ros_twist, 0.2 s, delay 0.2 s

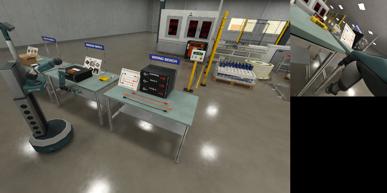R 509 16 771, 34 6 -94, 94 -8 33, 50, tips 15 2 125, 15 90 128, 6 44 74. Base. Camera 663 -1863 1804, 39 76 -53, 90 -42 6

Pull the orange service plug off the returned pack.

twist: {linear: {x: 0.027, y: 0.204, z: 0.127}, angular: {x: 0.02, y: 0.12, z: 0.40}}
gripper: {position: 0.049}
thumb: {thumb_x: 0.000, thumb_y: 0.043, thumb_z: 0.002}
index: {index_x: -0.001, index_y: -0.025, index_z: 0.007}
middle: {middle_x: -0.002, middle_y: 0.000, middle_z: -0.005}
cmd_vel: {linear: {x: 0.000, y: 0.000}, angular: {z: 0.00}}
